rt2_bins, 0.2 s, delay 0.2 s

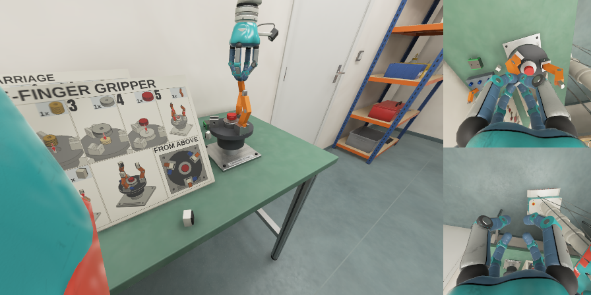R 398 -325 322, 0 -1 -100, -67 75 0, 33, tips 0 -23 123, 23 0 123, 0 23 123, -23 0 123. L 545 369 252, -3 -1 -100, 25 -97 0, 6, tips 0 9 124, 7 0 123, 0 -10 124, -9 0 124. Base. Head 44 33. Camera 140 62 319, 60 58 -55, 70 -72 0

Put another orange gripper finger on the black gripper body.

0 128 128 128 128 128 128 189 128 128 128 128 128 128 128 128 128 128 128 128 128 128 126 128 128 128 255 128 128 128 128 128 128 128 128 128 128 128 128 128 128 128 128 128
